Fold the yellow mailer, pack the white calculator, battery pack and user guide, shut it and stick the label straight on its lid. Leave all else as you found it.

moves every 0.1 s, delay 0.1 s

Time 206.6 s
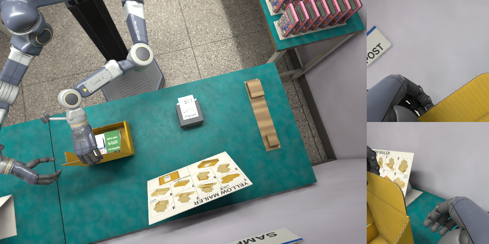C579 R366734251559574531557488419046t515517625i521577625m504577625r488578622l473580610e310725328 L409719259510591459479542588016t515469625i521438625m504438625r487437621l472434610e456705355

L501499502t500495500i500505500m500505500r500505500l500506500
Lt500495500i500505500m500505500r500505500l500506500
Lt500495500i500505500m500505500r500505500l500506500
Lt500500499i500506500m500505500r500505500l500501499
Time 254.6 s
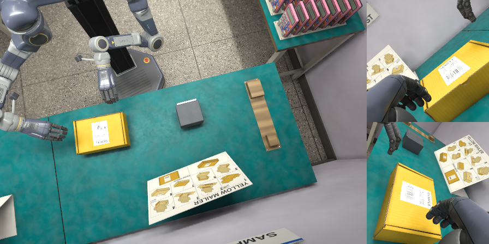C579 R351750291511599498597489480080t515499624i521594625m504594625r488595622l473595607e297737356 L410760335504593464490536593060t514490624i521416625m504415625r488415622l472413609e458768412

R473500493499503496500 L520492505
R492499498500501499500 L507497503
hold
hold
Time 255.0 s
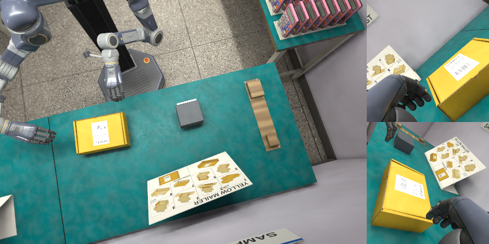C579 R341750288517598496596482477080t515499624i521594625m504594625r488595622l473595607e296738360 L417757336503594465494535594060t514490624i521416625m504415625r488415622l472413609e457770420

hold
hold
hold
L501501501
L501501501501500500500
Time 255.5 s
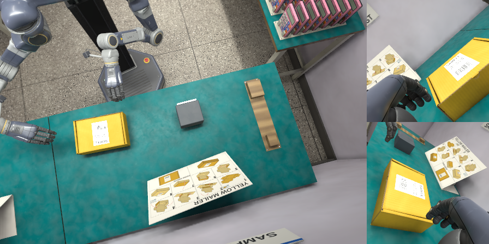C579 R341750288517598496596483477080t515499624i521594625m504594625r488595622l473595607e296738360 L417757336503594465494535594060t514490624i521416625m504415625r488415622l472413609e457769420

hold
hold
hold
hold
